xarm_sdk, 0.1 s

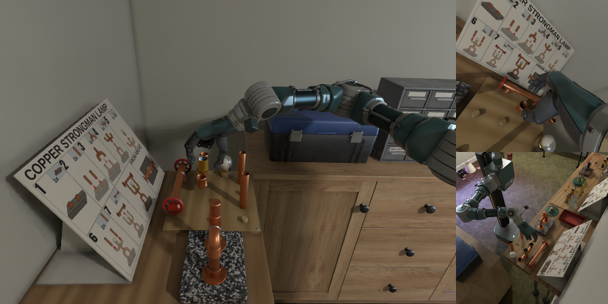R 574 -384 961, 18 -6 -98, 96 -20 19, 50, tips 15 14 124, 24 80 126, 6 79 126, -10 40 66, -22 39 60. Base. Camera 592 259 1327, -11 -88 -46, -99 11 3
arm.set_servo_cartesian([574.3, -383.7, 960.6, 169.0, 1.3, 78.2])
arm.set_gripper_position(443)
arm.move_thumb(14.8, 14.4, 124.4)
arm.move_index(23.6, 79.5, 125.5)
arm.move_middle(5.9, 79.3, 125.6)
arm.move_ring(-9.9, 40.0, 66.4)
arm.move_little(-21.5, 39.1, 59.9)
base.move(0.0, 0.0, 0.0)

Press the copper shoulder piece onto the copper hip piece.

arm.set_servo_cartesian([577.1, -435.3, 948.7, 170.0, 0.5, 76.2])
arm.move_thumb(14.5, 14.0, 124.0)
arm.move_index(22.8, 79.5, 125.3)
arm.move_middle(5.8, 79.5, 124.9)
arm.move_ring(-9.8, 40.1, 66.1)
arm.move_little(-21.1, 39.1, 59.5)
base.move(0.0, 0.1, 0.0)
